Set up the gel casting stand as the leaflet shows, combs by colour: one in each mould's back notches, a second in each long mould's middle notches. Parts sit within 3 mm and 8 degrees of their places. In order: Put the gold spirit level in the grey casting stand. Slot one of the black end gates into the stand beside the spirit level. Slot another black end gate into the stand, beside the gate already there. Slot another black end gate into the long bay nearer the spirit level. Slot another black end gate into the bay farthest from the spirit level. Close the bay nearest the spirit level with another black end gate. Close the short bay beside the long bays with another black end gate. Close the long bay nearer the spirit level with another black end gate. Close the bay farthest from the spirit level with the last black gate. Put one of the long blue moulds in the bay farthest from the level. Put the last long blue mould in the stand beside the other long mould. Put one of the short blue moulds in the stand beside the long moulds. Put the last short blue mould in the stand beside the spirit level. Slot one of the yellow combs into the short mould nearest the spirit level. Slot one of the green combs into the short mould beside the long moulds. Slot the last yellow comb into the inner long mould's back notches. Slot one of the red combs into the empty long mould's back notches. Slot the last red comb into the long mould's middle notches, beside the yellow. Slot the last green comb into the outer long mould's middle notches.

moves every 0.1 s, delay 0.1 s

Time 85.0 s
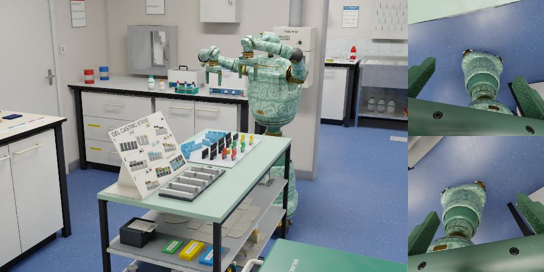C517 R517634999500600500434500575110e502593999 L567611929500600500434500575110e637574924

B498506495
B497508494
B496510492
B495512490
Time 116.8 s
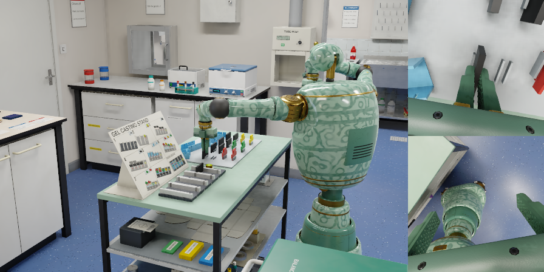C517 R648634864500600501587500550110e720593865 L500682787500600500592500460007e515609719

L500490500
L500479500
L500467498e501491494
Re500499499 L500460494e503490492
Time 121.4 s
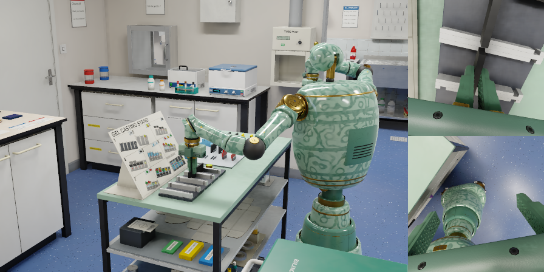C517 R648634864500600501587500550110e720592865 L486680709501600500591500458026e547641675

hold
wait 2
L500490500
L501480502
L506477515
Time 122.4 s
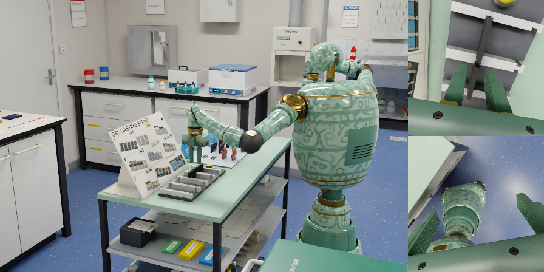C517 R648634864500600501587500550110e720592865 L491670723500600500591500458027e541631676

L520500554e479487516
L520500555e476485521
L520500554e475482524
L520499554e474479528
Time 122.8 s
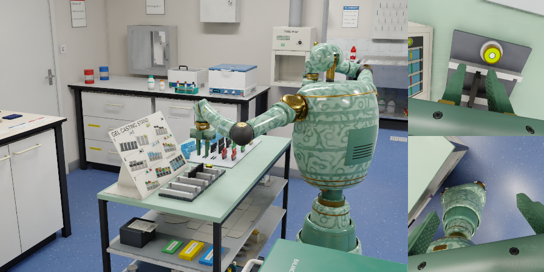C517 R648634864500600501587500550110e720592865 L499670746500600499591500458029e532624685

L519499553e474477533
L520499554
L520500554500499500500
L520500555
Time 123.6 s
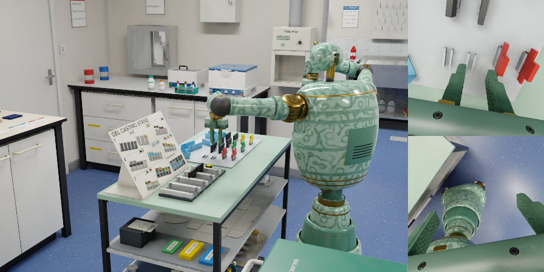C517 R648634864500600501587500550110e720592865 L516670791500600498591500459029e515602724

L515504542
L510508528
L505511516
L501507507
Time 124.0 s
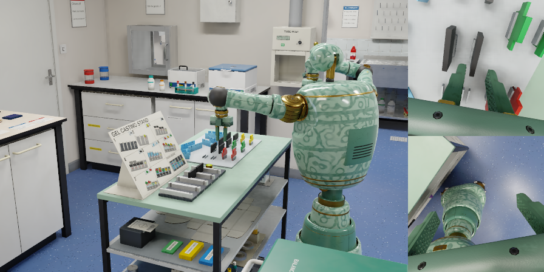C517 R648634864500600501587500550110e720592865 L522673806500600498591499459029e515601738

L500502502
L500500500501500500500
hold
hold
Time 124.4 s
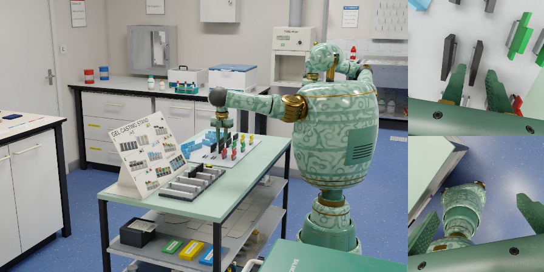C517 R648634864500600501587500550110e720592865 L522675807500600499591500459029e515601738

L500503500
L499507500501500500500
L499513500
L500516499
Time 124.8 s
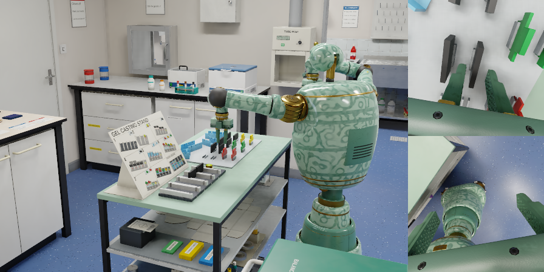C517 R648634864500600500587500550110e720592865 L521677808500600500591500459029e515603738

L501513499
L500507500
hold
hold
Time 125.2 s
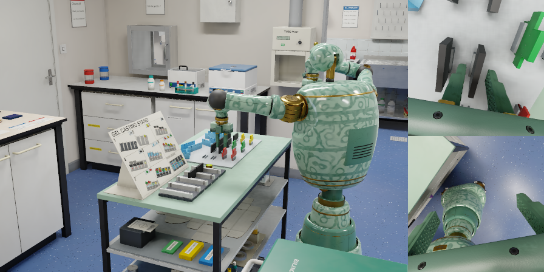C517 R648634864500600500587500550110e720592865 L521682808500600500591500459029e515604739

L500500500500500500471
hold
hold
hold
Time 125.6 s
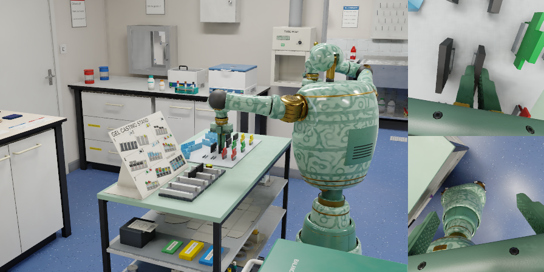C517 R648634864500600501587500550110e720592865 L521682808500600500591500459007e515604739

L501499499
hold
hold
hold
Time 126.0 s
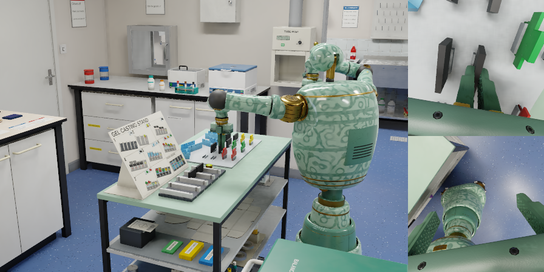C517 R648634864500600501587500550110e720592865 L521682808500600500591500459007e515604739

L500490499
L499480497
L494473487
L489472475
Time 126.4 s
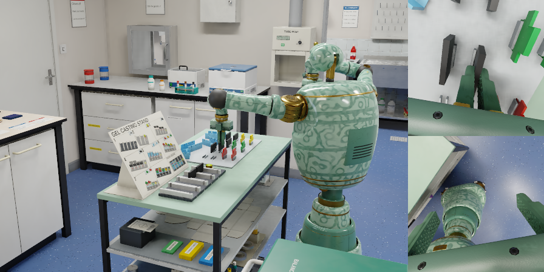C517 R648634864500600500587500550110e720592865 L520675805500600500591500459007e515602735

L482479462
L478490453
L476497448
L476499448
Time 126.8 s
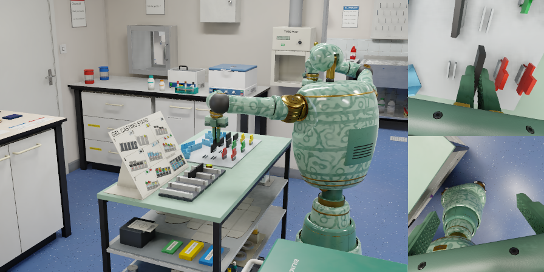C517 R648634864500600500587500550110e720592865 L511669787500600501591500459007e516606715

L476500448
L476500448
L476500448
L475500449e520524467
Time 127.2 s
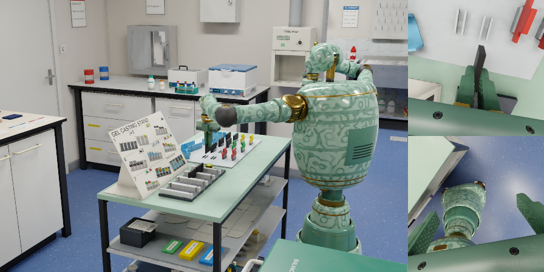C517 R648634864500600500587500550110e720592865 L501669766500600501591500459007e523616696

L475500448
L476501448
L475500447
L475500448e517516483
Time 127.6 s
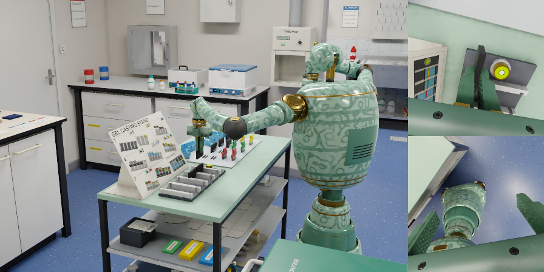C517 R648634864500600500587500550110e720592865 L491669744501600501591500459007e531624685

L476500448e515514486
L476500448e513512489
L475500447e509509493
L475499448e506507496
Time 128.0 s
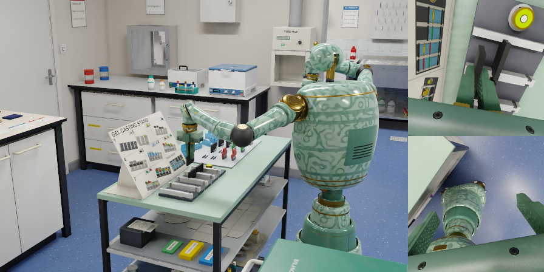C517 R648634864500600500587500550110e720592865 L480669722501600501591500459007e537630680

L476500447e503507499
L476501450e502506501
L480504457e499504503
L485507466e498504504
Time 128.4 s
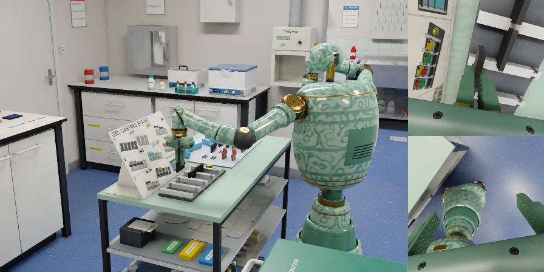C517 R648634864500600501587500550110e720592865 L471670702501600501591499459007e537632681

L490509479
L495510490
L498506496499501501500
hold
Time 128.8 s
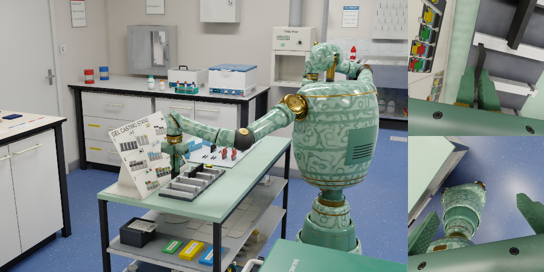C517 R648634864500600501587500550110e720592865 L468674696501600500591499459007e537633682

hold
hold
L501501500
L501503500
L501504499
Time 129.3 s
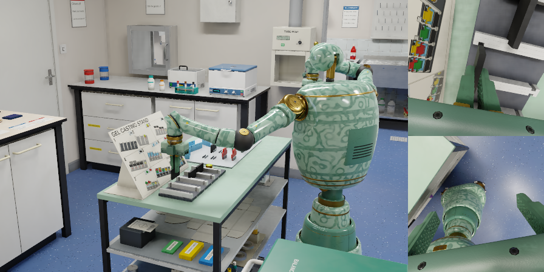C517 R648634864500600501587500550110e720592865 L468674696500600500591500458007e537634681

L501504500
L501505500
L500505500
L500505500
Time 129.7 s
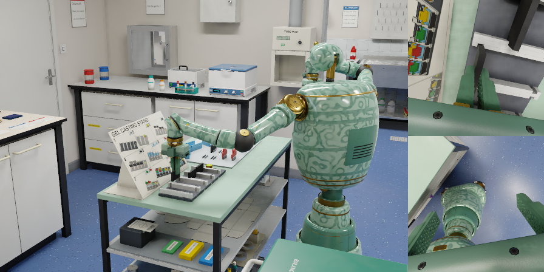C517 R648634864500600501587500550110e720592865 L468676696500600500591500458007e537635681

L500504500
L500504499
L500505499
L500505500
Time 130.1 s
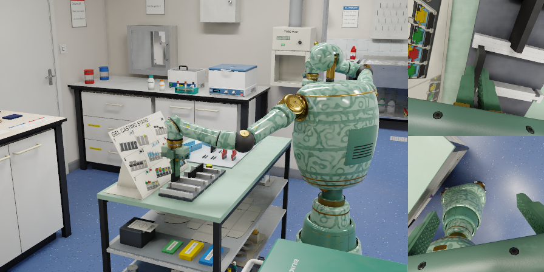C517 R648634864500600501587500550110e720592865 L468678696501600500591500458007e537635681

L500505500
L500504500
hold
hold
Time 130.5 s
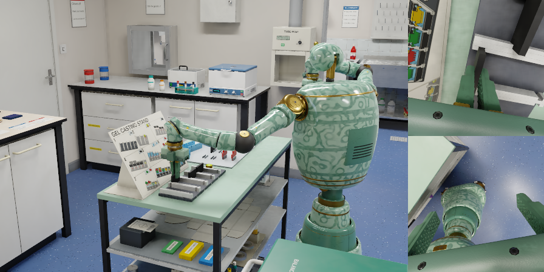C517 R648634864500600501587500550110e720592865 L468681696500600500591499458007e538636682

hold
L501499499500500500519
hold
hold
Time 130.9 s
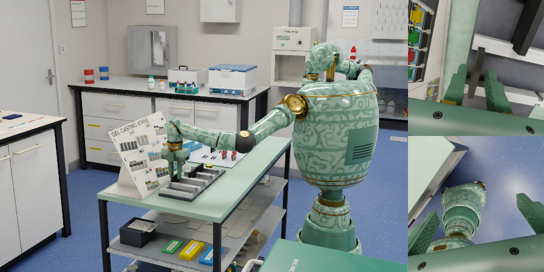C517 R648634864500600501587500550110e720592865 L468681696500600500591500458026e538636681

L500500500
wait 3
L500490500e499500501
L501481503
L506476514
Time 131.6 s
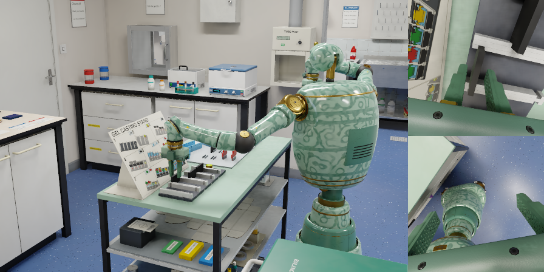C517 R648634864500600500587500550110e720592865 L468677697500600500591500458026e537635682

L511477527
L515484539
L517493547500500499504e497493501
L519498551e495495504
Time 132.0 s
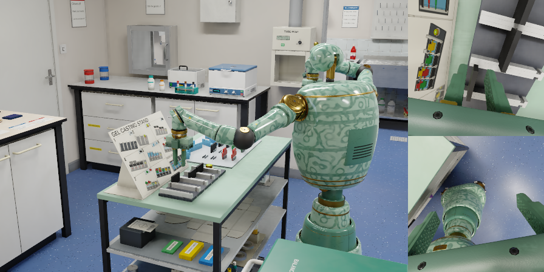C517 R648634864500600501587500550110e720592865 L474670712500600499591500458028e537631681

L519499552e493494506
L520500553501500500500
L520500552
L520500552
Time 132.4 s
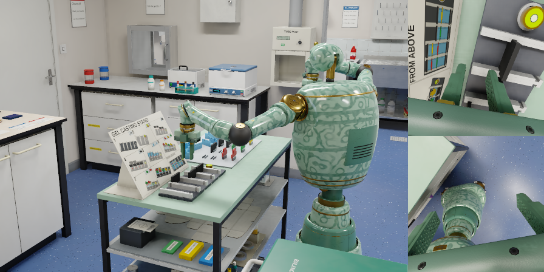C517 R648634864500600501587500550110e720592865 L482670734499600499591500459030e533627684

L519500552
L520500552501500499500
L520500552
L520500552
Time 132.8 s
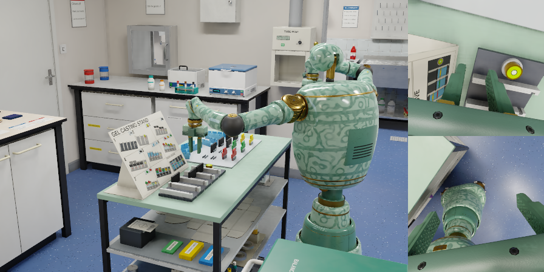C517 R648634864500600501587500550110e720592865 L490670755500600499591500459030e525618693

L520500553
L519500552
L519500552
L520500552501499500500
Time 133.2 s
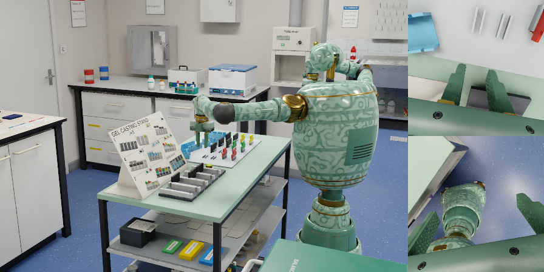C517 R648634864500600501587500550110e720592865 L498670778500600499591500459030e518609709

L520499552e491480546
L520499553e493481548
L519500552e496485550
L517503547e499490546
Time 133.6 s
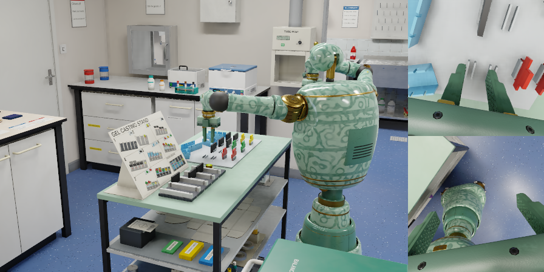C517 R648634864500600501587500550110e720592865 L506670800500600499591500459030e515601730

L514505539e502492539
L509508526e501498527
L505511515
L502508506
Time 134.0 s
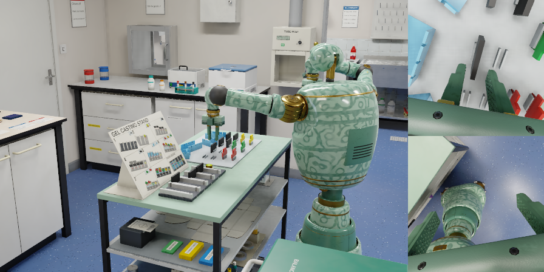C517 R648634864500600500587500550110e720592865 L511674812500600500591500459030e515600742

hold
hold
hold
L501504500
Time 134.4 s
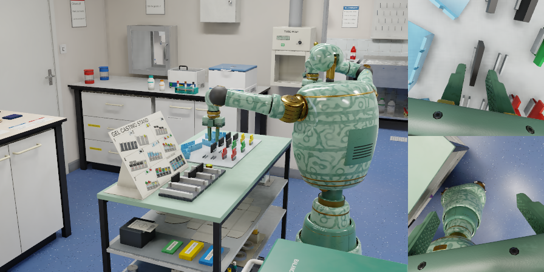C517 R648634864500600501587500550110e720592865 L511674812500600500591500459030e515601742

L501509500
L500514499
L500515499
L500513499
